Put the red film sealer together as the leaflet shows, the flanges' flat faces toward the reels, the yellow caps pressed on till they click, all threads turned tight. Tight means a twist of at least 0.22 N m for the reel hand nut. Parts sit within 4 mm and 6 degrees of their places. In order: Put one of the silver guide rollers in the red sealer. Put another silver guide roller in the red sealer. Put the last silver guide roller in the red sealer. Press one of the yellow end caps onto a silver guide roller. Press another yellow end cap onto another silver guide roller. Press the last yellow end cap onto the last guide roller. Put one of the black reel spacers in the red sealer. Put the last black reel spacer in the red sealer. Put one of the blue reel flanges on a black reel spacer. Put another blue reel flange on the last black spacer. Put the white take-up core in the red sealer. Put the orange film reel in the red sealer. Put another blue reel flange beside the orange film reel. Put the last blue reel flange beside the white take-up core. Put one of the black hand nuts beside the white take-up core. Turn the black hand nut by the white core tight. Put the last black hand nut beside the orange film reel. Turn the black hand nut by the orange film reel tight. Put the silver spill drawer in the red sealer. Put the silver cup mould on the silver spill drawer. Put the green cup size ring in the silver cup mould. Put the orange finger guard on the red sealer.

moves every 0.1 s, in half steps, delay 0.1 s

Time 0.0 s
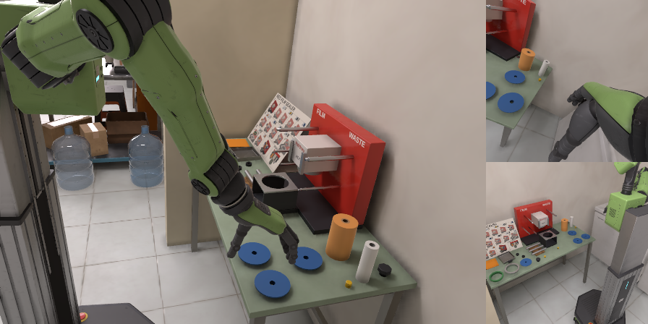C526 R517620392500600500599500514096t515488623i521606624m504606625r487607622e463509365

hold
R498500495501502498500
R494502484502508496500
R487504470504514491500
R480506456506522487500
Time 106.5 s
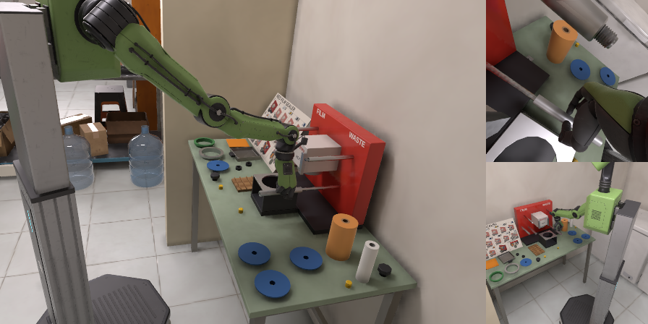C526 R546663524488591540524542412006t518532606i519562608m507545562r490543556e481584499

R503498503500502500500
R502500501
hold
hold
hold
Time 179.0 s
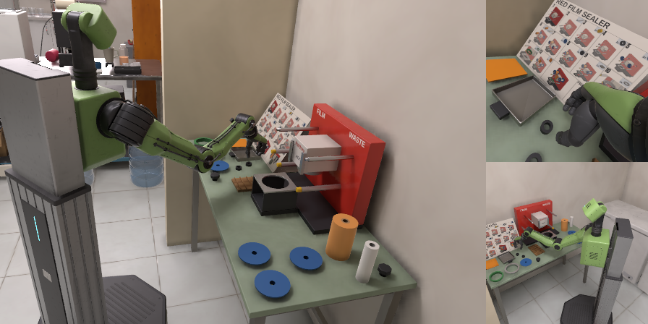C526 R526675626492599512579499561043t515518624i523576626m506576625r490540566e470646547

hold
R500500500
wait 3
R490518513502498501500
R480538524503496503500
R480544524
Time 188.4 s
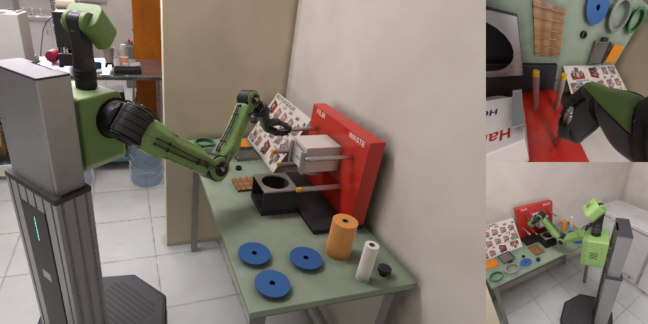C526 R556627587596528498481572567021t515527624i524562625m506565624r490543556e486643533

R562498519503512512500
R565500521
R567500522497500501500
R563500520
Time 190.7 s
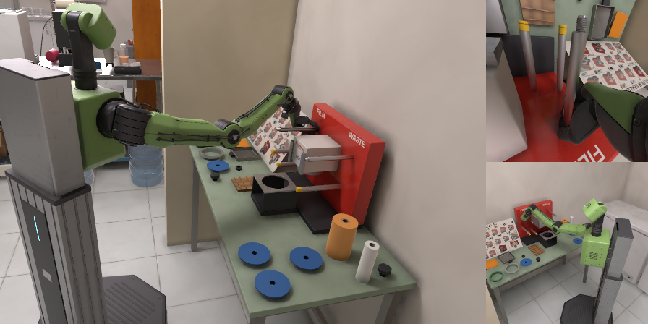C526 R584627595594534493480570569025t516524624i524563625m507565623r490543556e494617541

Rt500494500i500510500m500510501r500499504
Rt500496500m500511502r500498506
Rm500510502r500498507
Rm499507502r500499505
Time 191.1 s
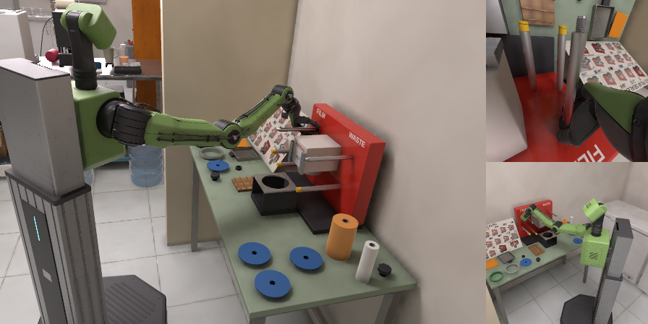C526 R584627595594534493480570569039t515520624i524573625m507575624r490541562e494617541

Rm499506501r500499504
R496498500m499505501
R484494502
R465488504502500501500m500498501
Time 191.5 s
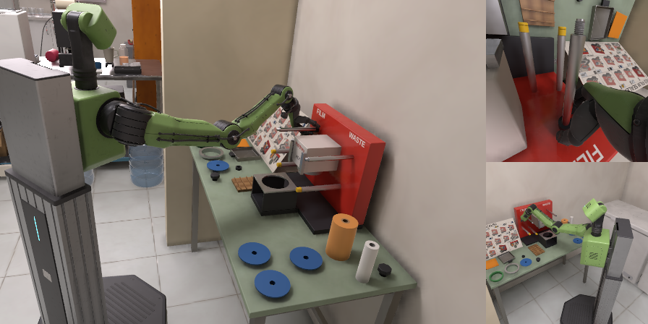C526 R582626595594534494480570569042t515520624i524573625m506580626r490540566e493619541

R447478507505502504500t500498500i500502500m501497500
R428466514513508510500m501497499
R414460520525516518500m500498499
R412460526533524524500
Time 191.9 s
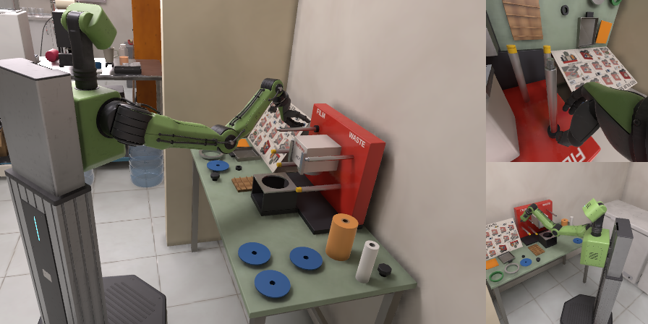C526 R567620598591541492479561577043t515518624i524575625m507576625r490540566e490624543

R415466528535530529500
R421474528535534534500
R427482526535534534500
R430494523533536535500
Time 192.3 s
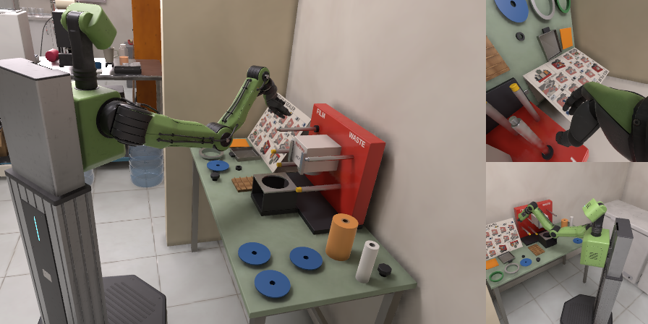C526 R549615604576563486489533594043t515518624i524575625m506576625r490540566e485623549

R433506522529536537500
R438522520525538538500
R443538518522540539500
R448558518521540536500
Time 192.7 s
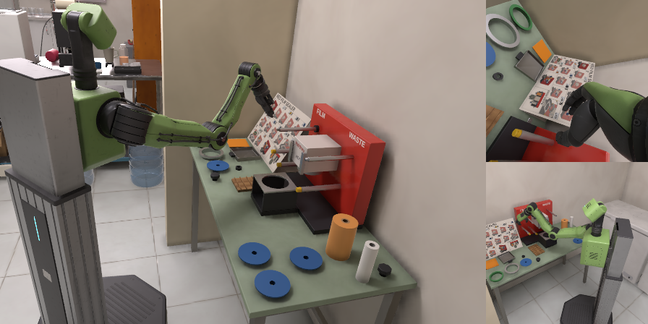C526 R535620608551584483511514598043t515518624i524575625m506576625r490540566e481626552

R453576516521542536500
R459590517520544533500
R464600517523544532500
R467608516524544530500
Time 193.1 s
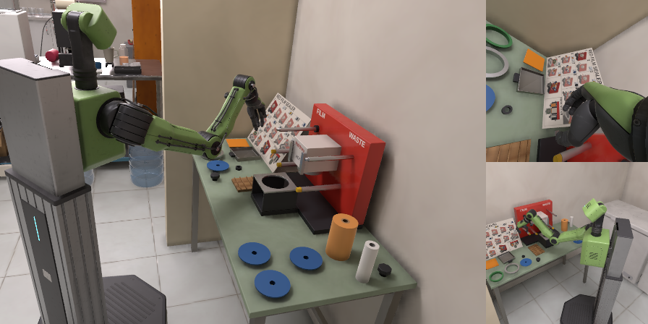C526 R525639611522596486540504592043t515518624i524575625m506576625r490540566e475638550

R469612515524546529500
R471612511525546527500
R473608507526544525500
R477590503521536521500
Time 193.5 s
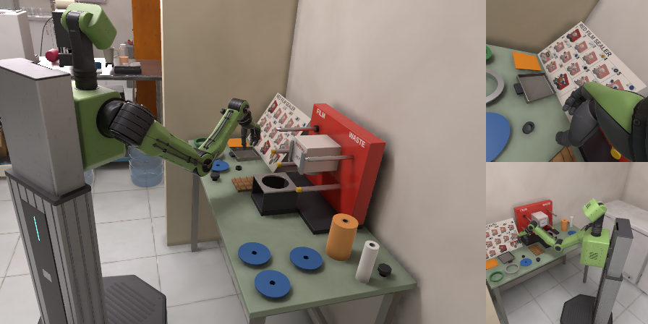C526 R517664615499600501568500574043t515518624i524575625m506576625r490540566e467652543

R482566501518526515500
R488540501511518509500
R492524499506510505500
R496510500504504502500
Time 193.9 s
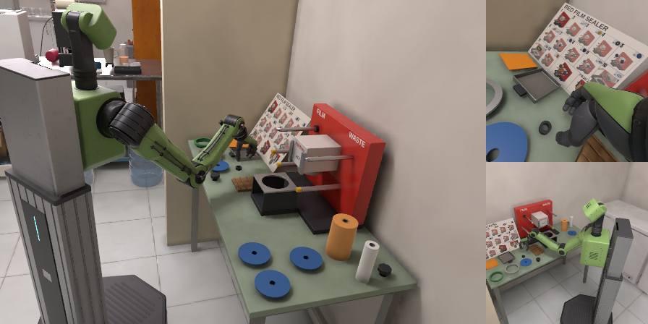C526 R514674615492599511578499563043t515518624i524575625m506576625r490540566e464659538

hold
hold
R500500500
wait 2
R491518511501498503500
R481538522503496503500
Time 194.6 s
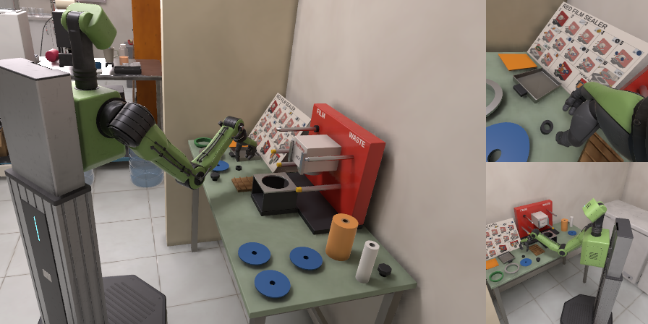C526 R514675615492599512578499563043t515518624i524575625m506576625r490540566e463659538

R481544522503496503500
R486540516
R492534507
R497530503
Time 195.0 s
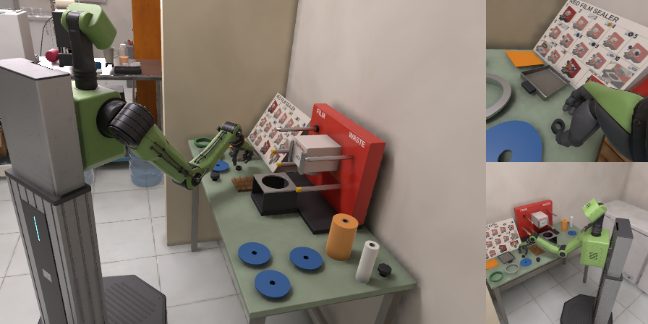C526 R510684619489599513577500564043t515518624i524575625m506576625r490540566e460661538

R499524502500500500500
R499518502
R500508500
hold
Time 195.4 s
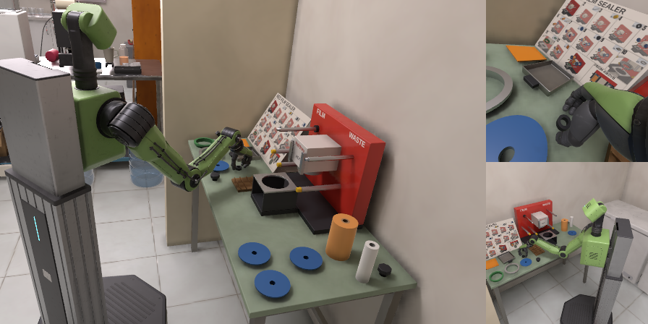C526 R510689620489599513576500565043t515518624i524575625m506576625r490540566e459661538

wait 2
Rt500505500i500495500m500496500
hold
Rt500505500i500495500m500496500
Rt500504500i500495500m500496500
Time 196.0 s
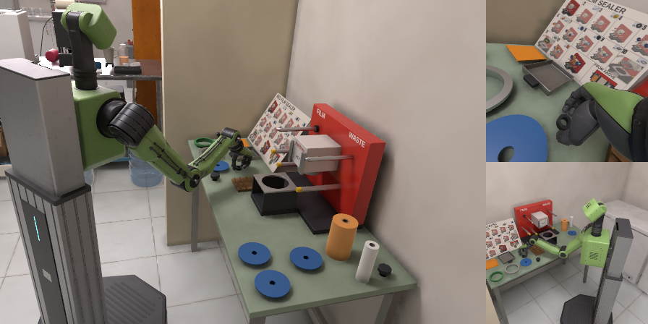C526 R510689620489599513576500564035t515522624i524571625m506572625r490540566e459662538

Rt500504500i500496500m500496500
Rt500504500i500495500m500496500
Rt499504500i500495500m500496500
Rt499499500i499500500m500496501
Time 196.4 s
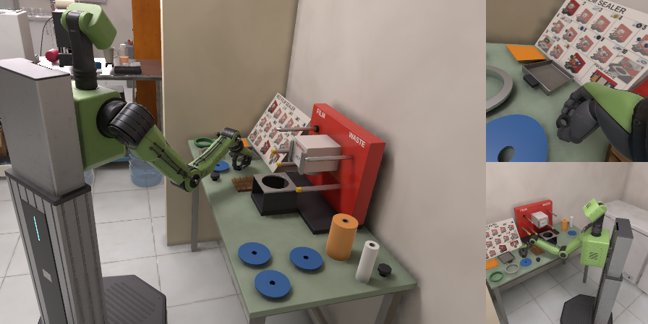C526 R510689620489599513576500564026t515526624i524566625m506568625r490540566e459662538

Rt500499500m500496501
Rm500496500
Rm500494500
Rm500495500
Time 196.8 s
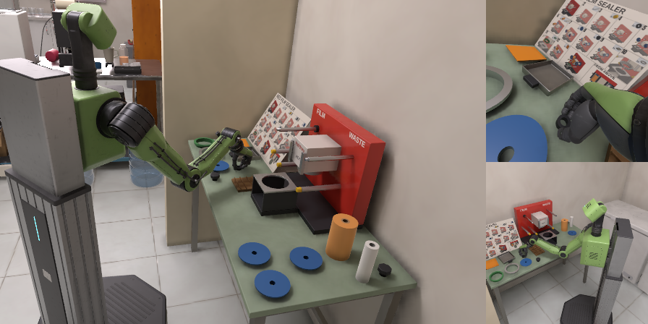C526 R510688620489599513576500564025t515525625i523566625m506563625r490540566e459662538

Rt500502500m500500499
Rt500508499i500498500m500499499
Rt501512497i500496499m500497498r500500497
Rt500507498i500497499m500498499
